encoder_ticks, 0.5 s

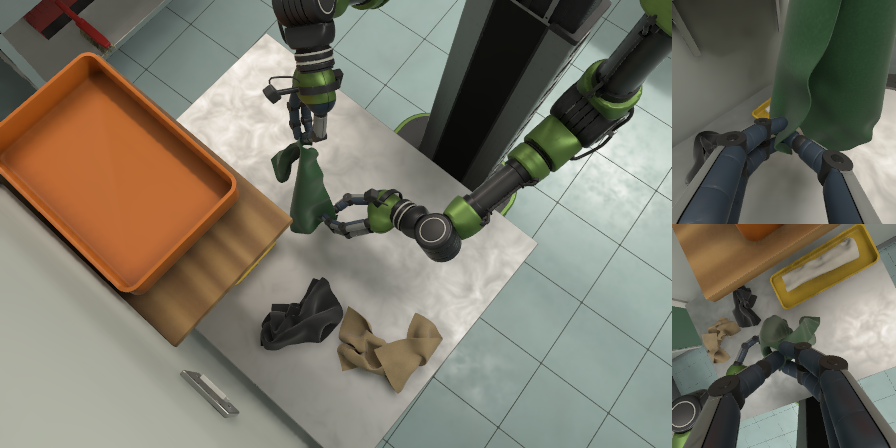R joints -4 -11 141 36 -91 124, 430 -129 1197, 31 3 -95, -35 -93 -15, 0, tips 0 -8 145, 12 2 147, -12 3 146. L joints -11 -7 83 68 -77 -4, 472 -38 991, 60 -70 -38, -79 -58 -20, 0, tips 0 4 146, 12 -5 147, -12 -4 147. Torso joints 842. Base. Camera 729 210 2141, -21 -19 -96, -66 75 0
1997,1926,3647,2452,1016,3454,0,0,-8,145,12,2,147,-12,3,146,1922,1974,2989,2817,1170,2004,0,0,4,146,12,-5,147,-12,-4,147,842,0,0,2048

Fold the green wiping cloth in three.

1976,1922,3624,2434,966,3225,0,0,17,130,12,-18,135,-12,-15,135,1944,1951,3100,2662,1124,2082,0,0,-23,129,12,17,135,-12,16,135,842,0,0,2048
